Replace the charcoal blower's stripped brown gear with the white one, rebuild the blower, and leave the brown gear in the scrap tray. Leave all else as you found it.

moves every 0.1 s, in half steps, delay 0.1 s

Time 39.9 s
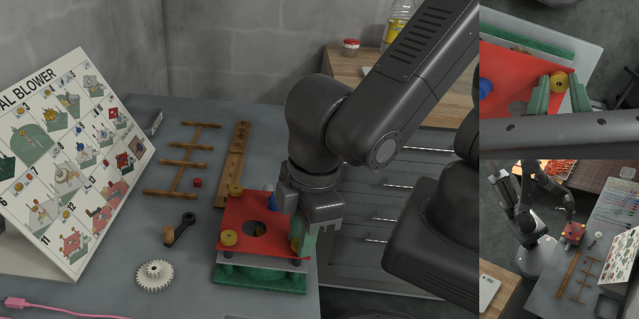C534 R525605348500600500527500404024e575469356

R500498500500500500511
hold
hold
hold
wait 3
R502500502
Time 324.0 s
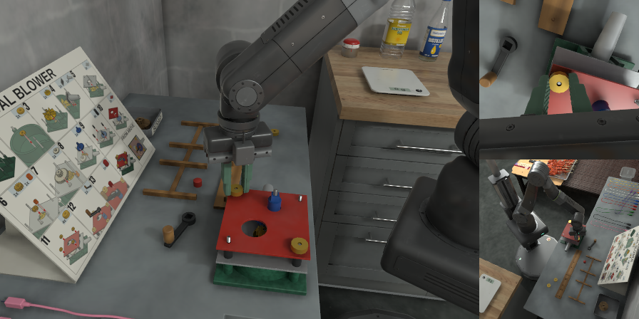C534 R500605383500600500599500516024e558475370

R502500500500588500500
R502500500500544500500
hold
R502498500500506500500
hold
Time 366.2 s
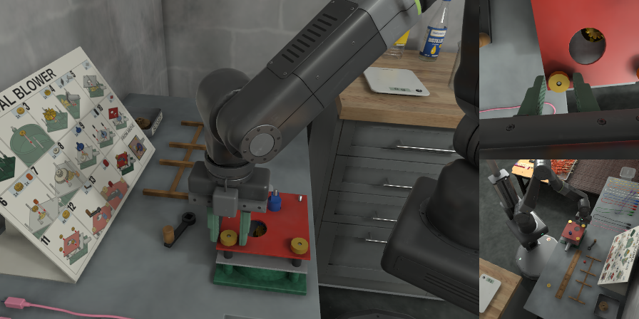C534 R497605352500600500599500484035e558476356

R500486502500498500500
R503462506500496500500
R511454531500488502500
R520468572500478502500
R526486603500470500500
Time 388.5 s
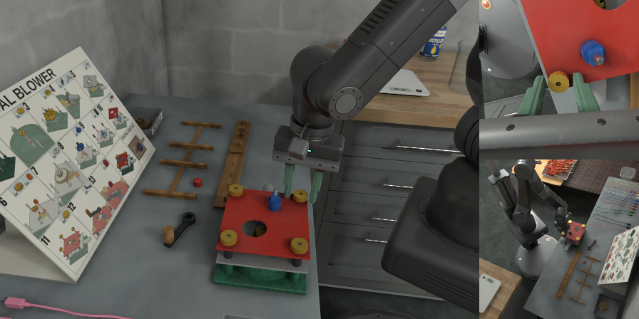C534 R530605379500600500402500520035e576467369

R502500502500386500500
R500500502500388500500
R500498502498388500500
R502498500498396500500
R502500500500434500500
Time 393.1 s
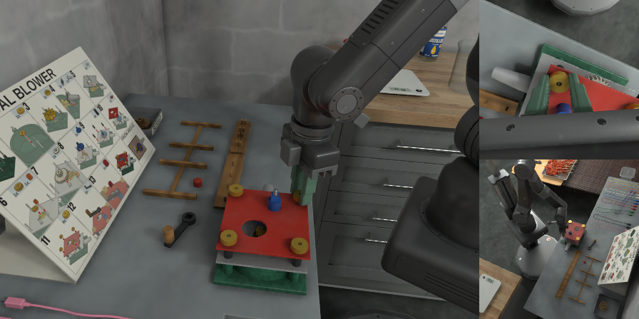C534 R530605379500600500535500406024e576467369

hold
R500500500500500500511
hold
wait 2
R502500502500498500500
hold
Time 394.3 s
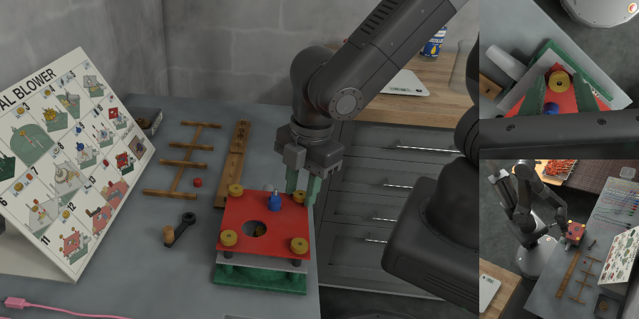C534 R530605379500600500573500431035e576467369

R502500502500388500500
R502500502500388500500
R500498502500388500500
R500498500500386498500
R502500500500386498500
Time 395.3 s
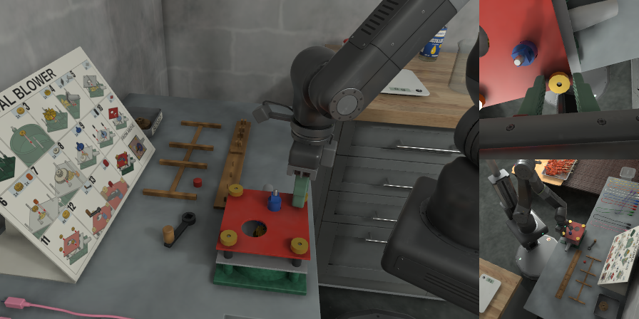C534 R530605379500600500522500598035e576467369

R500498500500386500500
R500500500500388500500
R502500502500388498500
R502498502500388500500
R500498500500388500500
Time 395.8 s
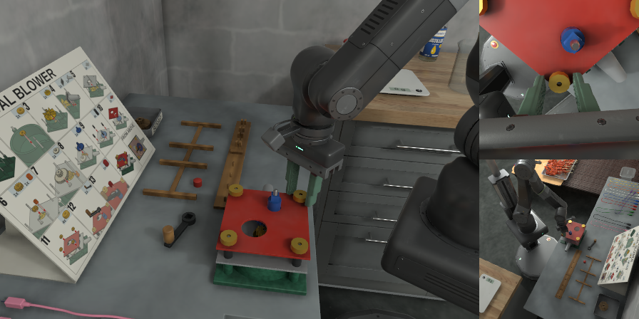C534 R530605379500600500425500567035e576467369

R502500500500388500500
R502500500500386500500
R502500502500386500500
R500500502500388500500
R500500502500388500500
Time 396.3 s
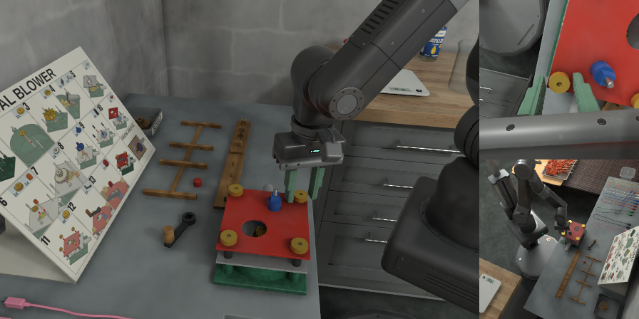C534 R530605379500600500405500468035e576467369

R500498500500388500500
R502498500500396500500
R502498500500434500500
R502500502500476500500
R500500502
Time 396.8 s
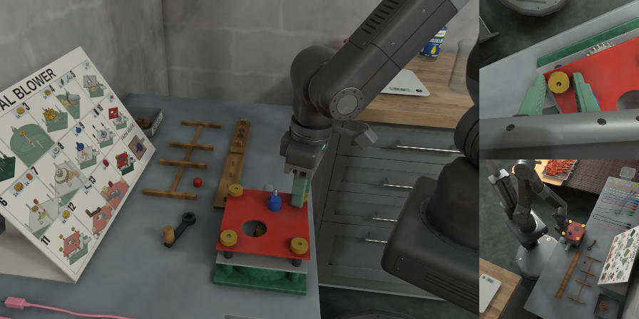C534 R530605378500600500459500409035e576467369

hold
R500500500498500500465
hold
hold
R502498500
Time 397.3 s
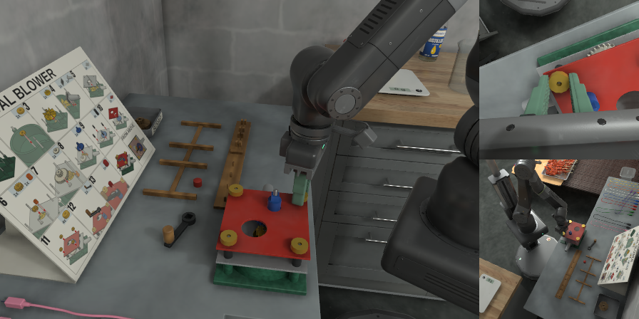C534 R530605379500600500459500409024e576467369

R502498500500508500500
R502498502500548500500
R502498502500590500500
R502498502502608500500
R502498502502612500500
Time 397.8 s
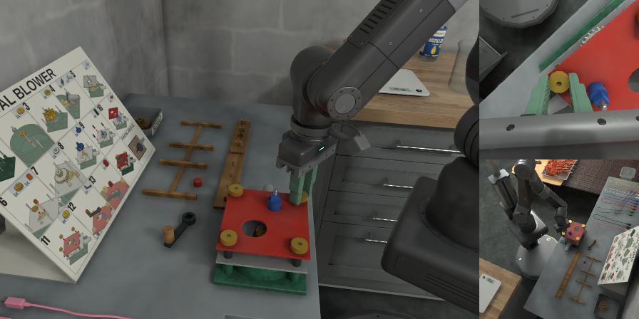C534 R530605379500600500424500436024e576467369

R502498502500612500500
R502498502500612500500
R502498502500612500500
R502498502500614500500
R502498502500614500500
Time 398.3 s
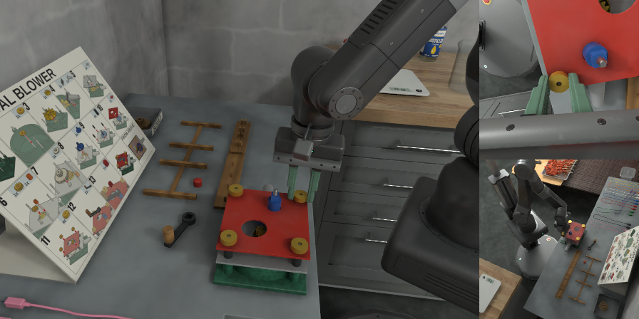C534 R530605379500600500406500534024e576467369

R500498502500612500500
R500498502500612500500
R500498502500614500500
R500498502500614500500
R500498502500612500500
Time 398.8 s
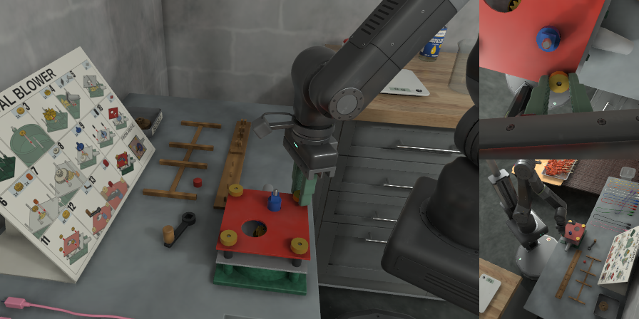C534 R530605379500600500484500599024e576467369

R500498502500612500500
R500498502500614500500
R500498502500614500500
R500498502500612500500
R500498502500612500500
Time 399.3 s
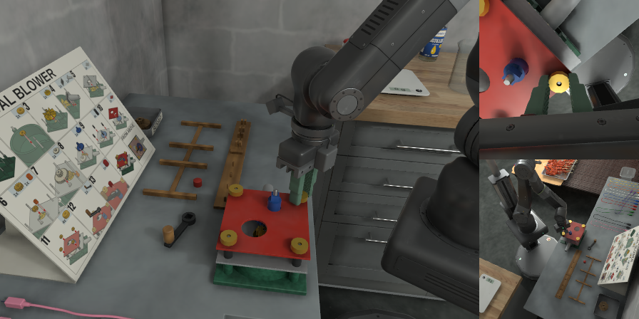C534 R530605379500600500578500562024e576467369

R500498502500612500500
R500498502500614500500
R500498502500614500500
R502498502500612500500
R502498502500612500500
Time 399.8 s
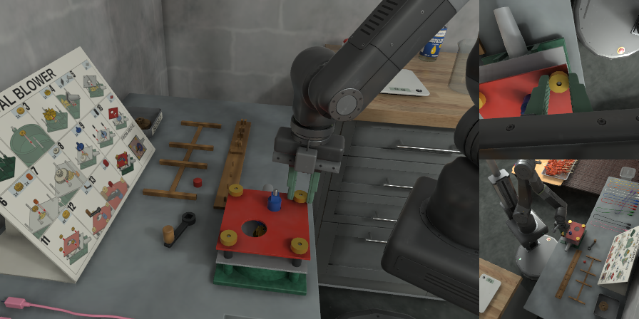C534 R530605379500600500593500462024e576467369

R502498502500614500500
R502498502500606500500
R502498502500566500500
hold
R502498502500504500500
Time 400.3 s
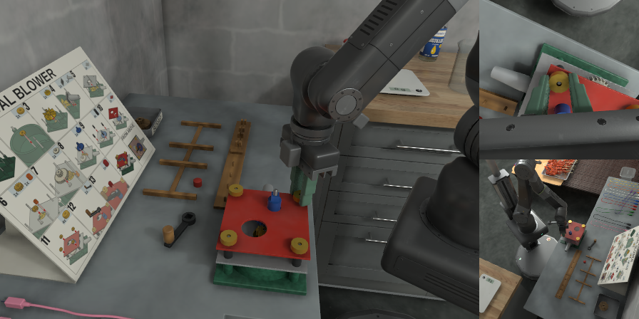C534 R530605379500600500536500407024e576467369

hold
hold
R502498502500500500511
hold
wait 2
R500498502500492500500
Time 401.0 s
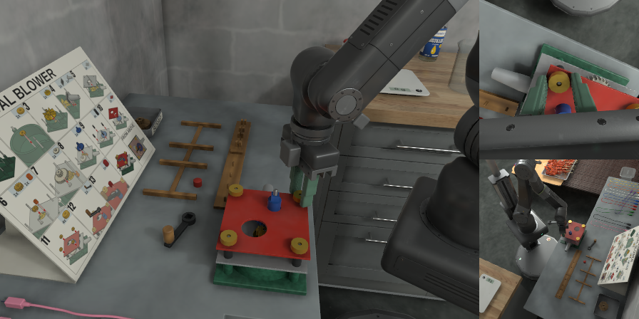C534 R530605379500600500535500406035e576467369

R500500500500452500500
R502500500500410500500
R502500500500392500500
R500498500500388500500
R500500502500386500500
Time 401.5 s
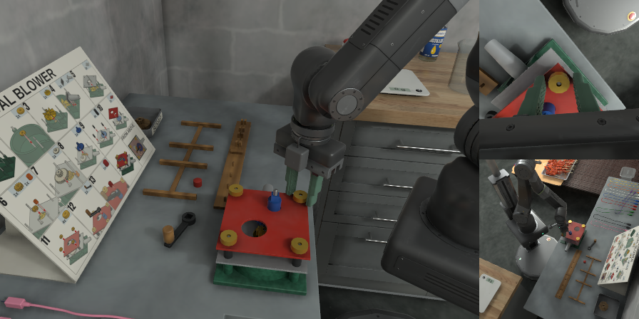C534 R530605379500600500579500439035e576467369

R502500502500388500500
R502500502500388500500
R500498500500388500500
R500498500500388500500
R502500500500386498500
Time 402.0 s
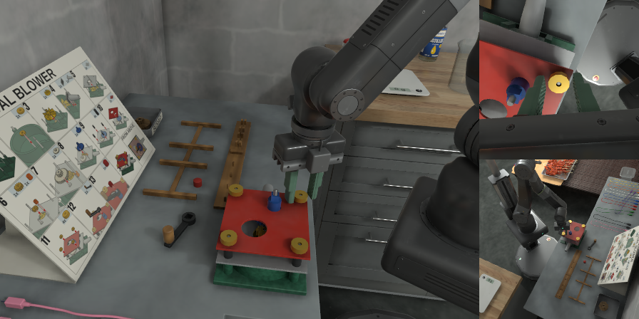C534 R530605379499600500592500539035e576467369

R502500502500386498500
R500500502500388500500
R500498500500388500500
R502498500500388500500
R502500500500388500500
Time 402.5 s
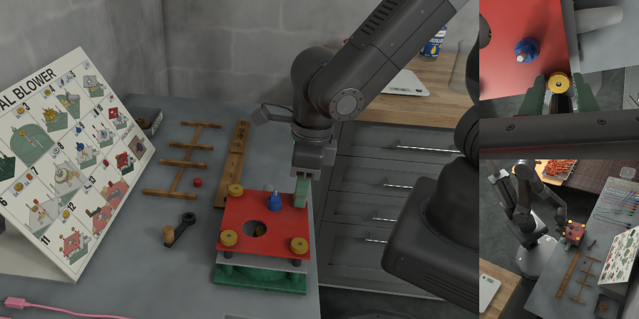C534 R530605379500600500511500599035e576467369

R502500502500386500500
R500500502500386500500
R500498502500388500500
R502500500500388500500
R502500500500388500500
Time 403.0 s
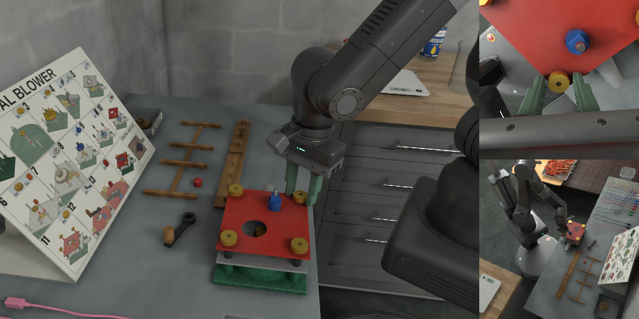C534 R530605379500600500419500559035e576467369

R502500500500388500500
R500498502500388500500
R500498502500386500500
R500500500500386500500
R502500500500388500500
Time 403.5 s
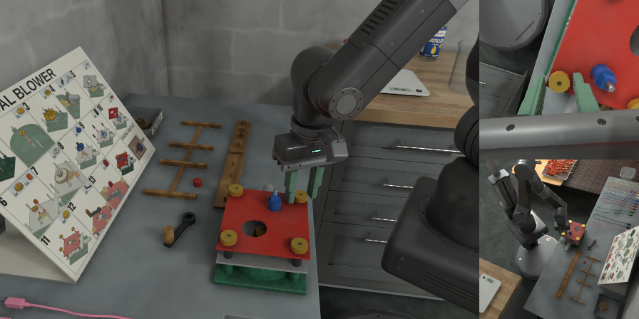C534 R530605379500600500409500458035e576467369

R502500502500396500500
R502498502500434500500
R500498500500476500500
hold
hold
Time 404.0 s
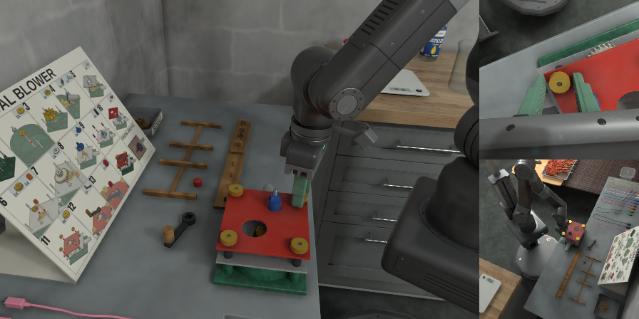C534 R530605379500600500459500409035e576467369

R502500502500500500465
hold
hold
hold
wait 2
R500500502500508500500
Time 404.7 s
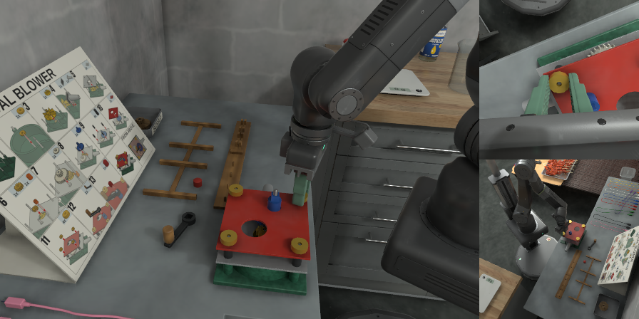C534 R530605379500600500459500409024e576467369

R500500500500548500500
R500500500500590500500
R500500500500610500500
R500500500500612500500
R500500500500612500500
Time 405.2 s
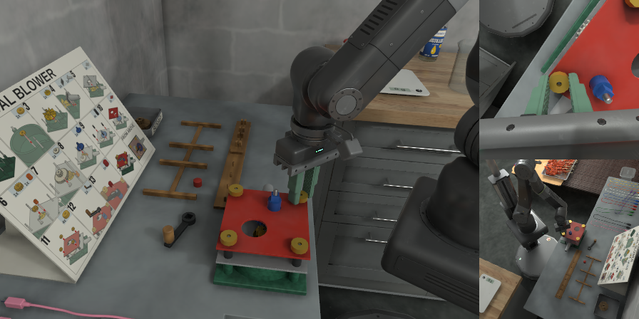C534 R530605379500600500412500453024e576467369

R500500500500614500500
R500500500500614500500
R500500500500612500500
R500500500500612500500
R500500500500614500500
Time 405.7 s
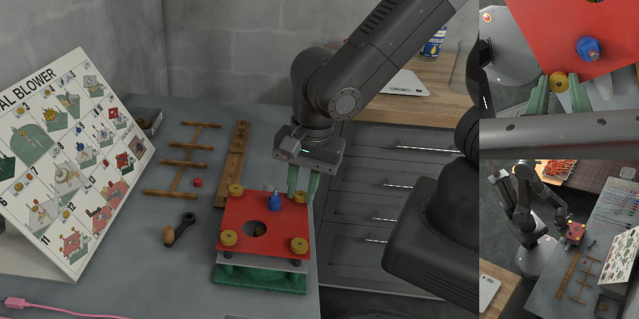C534 R530605379500600500416500554024e576467369

R500500500500614500500
R500500500500612500500
R500500500500612500500
R500500500500614500500
R500500500500614500500
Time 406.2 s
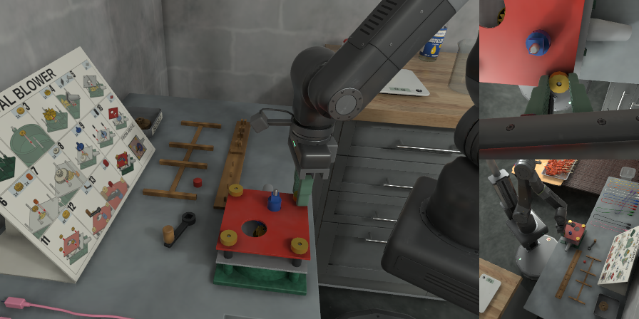C534 R530605379500600500506500600024e576467369

R500500500500612500500
R500500500500612500500
R500500500500614500500
R500500500500614500500
R500500500500614500500
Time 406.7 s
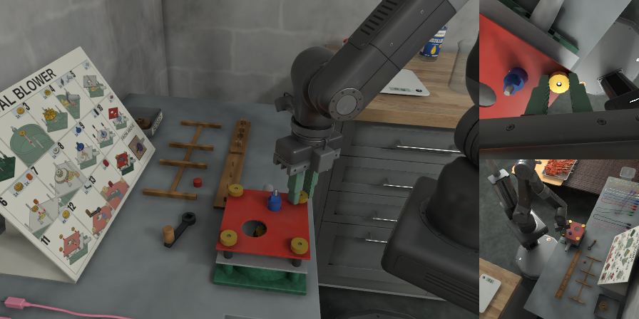C534 R530605379500600500590500543024e576467369

R500500500500612500500
R500500500500606500500
R500500500500568500500
R500500500500526500500
hold
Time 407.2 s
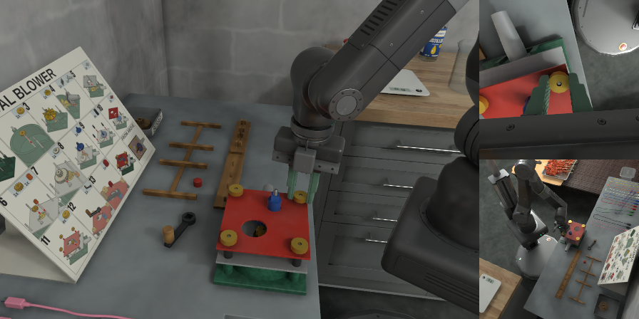C534 R530605379500600500594500465024e576467369

hold
R500500500500504500511
hold
hold
hold
hold
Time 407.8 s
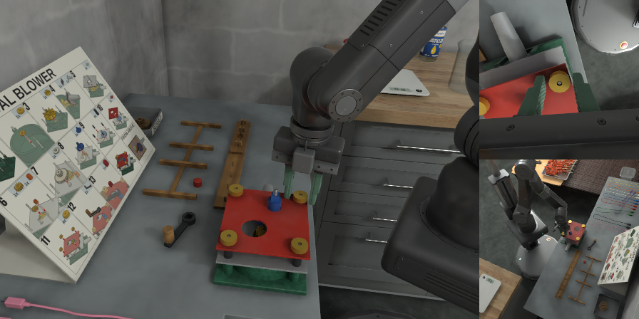C534 R530606379500600500593500464035e575467369

hold
R502486502500496500500
R502462502500488500500
R492436501500472500500
R478420500500448500500
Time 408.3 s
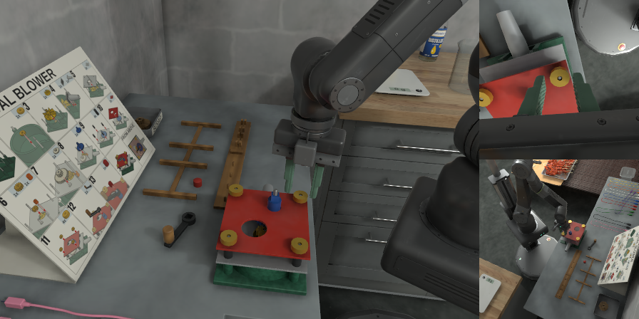C534 R530600379500600500595500470035e580466370

R457430499500430500500
R437456498500424500500
R423480499500424498500
R423494499500424498500
R427500498500424500500
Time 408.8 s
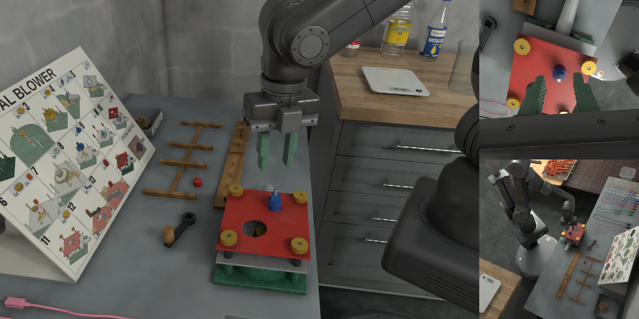C534 R514587378500600500594500534035e583465371

R431500499500422502500
R433500499500422500500
R435498499500424500500
R435498499498424500500
R437498498498424502500
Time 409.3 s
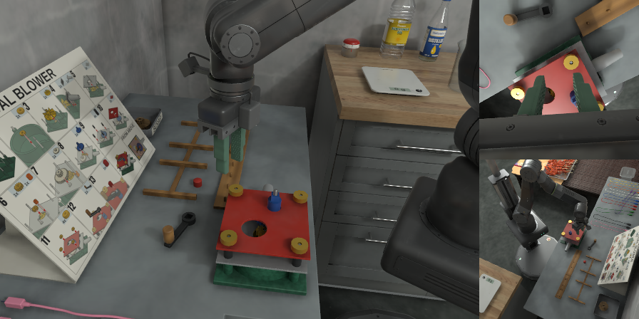C534 R495587378500600500548500588035e568470369

R435502501500422502500
R435506501500422500500
R439518500500424500500
R447534499500424502500
R463552498500424502500
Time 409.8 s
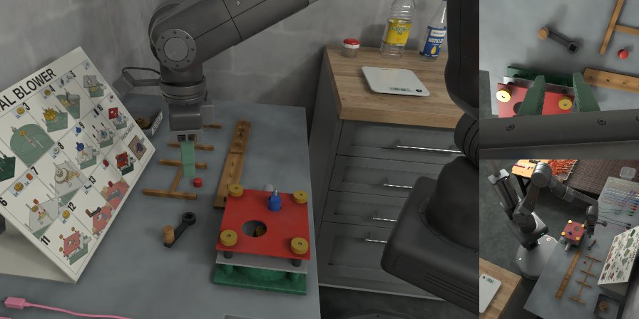C534 R478590378500600500477500597035e554477369

R480568499500424500500
R492578501500424500500
R500586502500424502500
R504582501498434502500
R504570499498448500500
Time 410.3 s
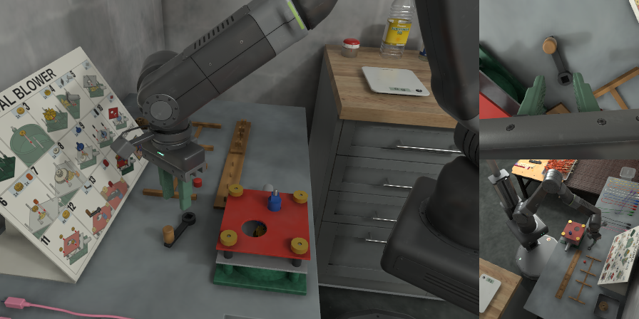C534 R473611378500600500419500559035e540487368

R502546502500468500500
R502518502
R504500499500498502500
hold
hold
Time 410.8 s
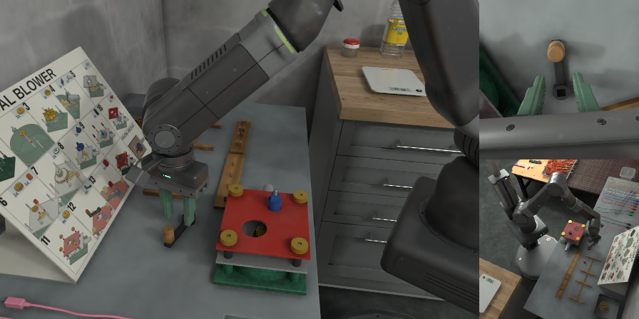C534 R473619378500600500409500542035e535492367

hold
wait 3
R502518502500498500500
R502536502
R502538502
R502526502
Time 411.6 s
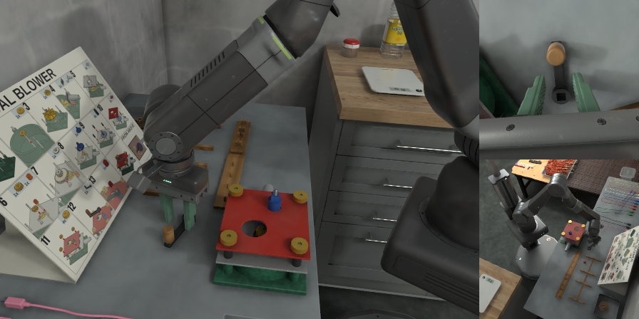C534 R473623378500600500409500542035e533494367

R504514501
hold
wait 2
R502498500500500500465
hold
hold
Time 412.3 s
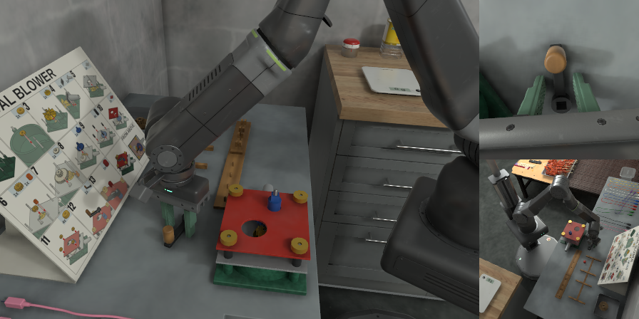C534 R473627378500600500409500542035e531496367

hold
hold
hold
R502480502500498500500
R502450502500496500500
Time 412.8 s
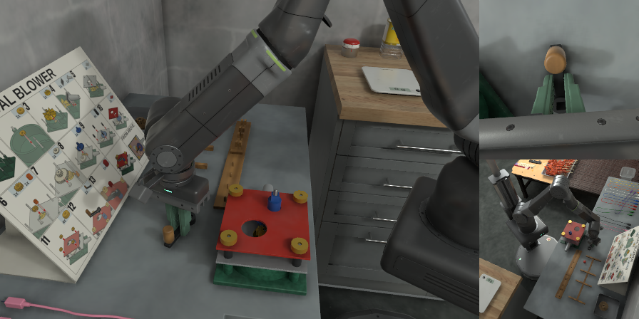C534 R473627378500600500409500542013e531496367

R502418500500494502500
R502394500500490500500
R510382498500486500500
R520382497500482500500
R547404488500482500500
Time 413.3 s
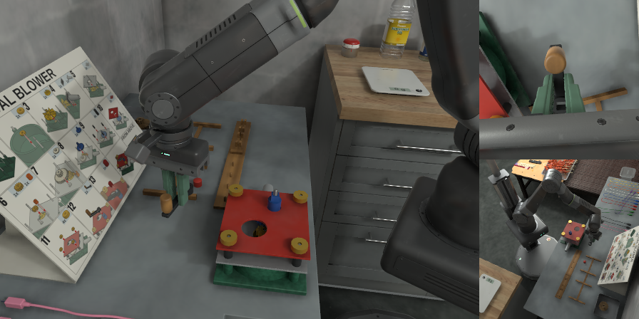C534 R474605378500600500406499534013e543485368

R581438478500482498500
R607468472500482498500
R616488468500482500500
R618498468500482500500
R619500470500484498500
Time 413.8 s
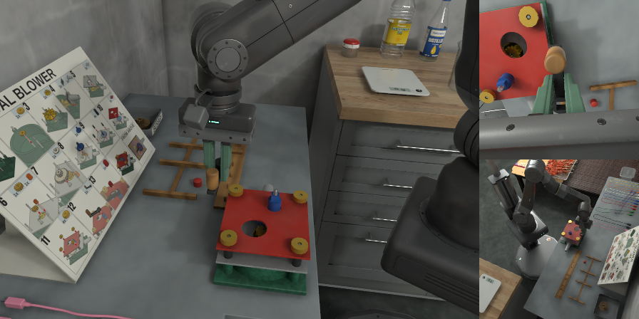C534 R495590372499600500402499518013e566471367

R597508475500488498500
R564524485500492500500
R533528492
R514514498498498498500
R504502499
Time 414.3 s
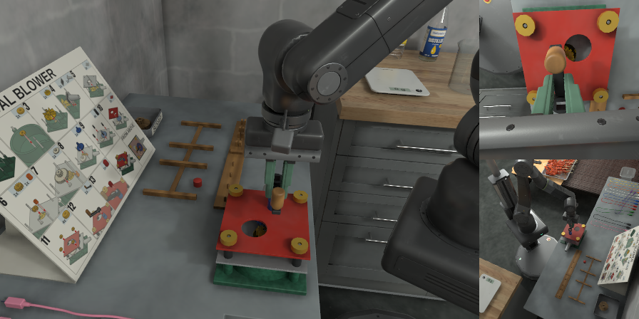C534 R517594366499600501400499508013e579466365

R500500502500500500500
hold
hold
R502498500
R502500500
R502510500
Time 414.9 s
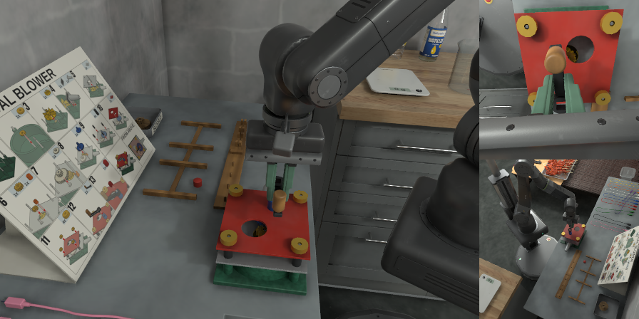C534 R517594365500600500400500507013e578466365

R500522500
R500524500
R500520502
R502518502
R502516502
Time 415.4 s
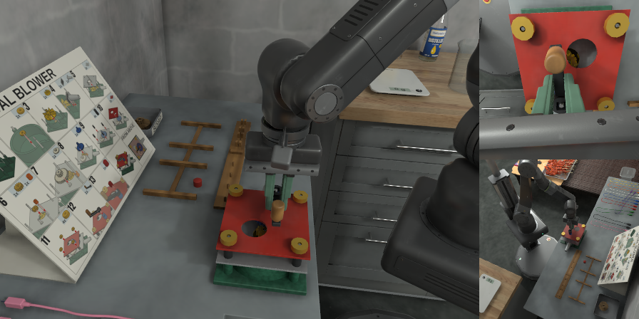C534 R517600365500600500400500507013e574468364

R502510500
hold
hold
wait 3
R500500502
hold
